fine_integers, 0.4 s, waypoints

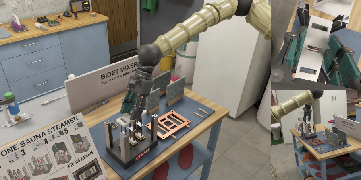R 695 135 224, 5 43 -90, 99 -12 0, 44. Camera 221 668 788, 54 -64 -54, -77 -64 -2
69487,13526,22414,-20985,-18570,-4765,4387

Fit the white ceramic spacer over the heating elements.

69769,13409,20538,-20984,-18566,-4760,3416
